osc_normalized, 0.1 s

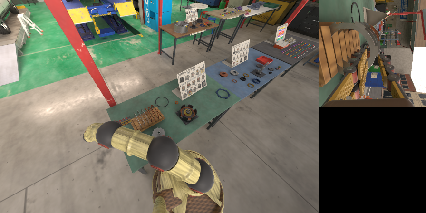R 522 308 166, 30 -94 -16, 5 -16 99, 23. Base. Camera 48 180 930, 57 -16 -81, -27 -96 1

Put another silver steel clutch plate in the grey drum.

[0.000, -0.004, 0.000, 0.000, 0.000, 0.000, 0.65, 0.000, 0.000, 0.000]
